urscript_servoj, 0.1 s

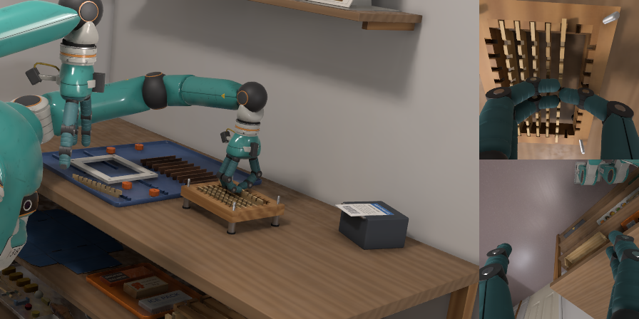R joints 67 143 2 108 -31 109 122, 292 -329 270, 0 0 -100, 0 100 0, 126, tips 0 -75 146, 12 74 147, -12 74 147. L joints 129 59 -79 73 -78 100 81, 611 187 58, -3 3 -100, 80 59 -1, 0, tips 0 9 129, 12 -7 130, -12 -7 130. Torso joints 306. Base. Camera 496 -1645 637, 6 96 -26, 99 -3 11
servoj([1.1715, 2.4899, 0.0347, 1.8832, -0.5490, 1.8942, 2.1249]) # right
rq_move(0) # right
set_thumb([0.000, -0.075, 0.146]) # right
set_index([0.012, 0.074, 0.147]) # right
set_middle([-0.012, 0.074, 0.147]) # right
servoj([2.2566, 1.0213, -1.3796, 1.2787, -1.3551, 1.7387, 1.4067]) # left
rq_move(255) # left
set_thumb([0.000, 0.009, 0.129]) # left
set_index([0.012, -0.007, 0.130]) # left
set_middle([-0.012, -0.007, 0.130]) # left
set_torso([0.306])
set_base([0.000, 0.000, 0.0000])

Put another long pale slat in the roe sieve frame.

servoj([2.2497, 1.0220, -1.3807, 1.2838, -1.3587, 1.7301, 1.4088]) # left
set_thumb([0.000, -0.008, 0.115]) # left
set_index([0.012, 0.007, 0.121]) # left
set_middle([-0.012, 0.007, 0.121]) # left
set_base([0.000, 0.000, 0.0001])
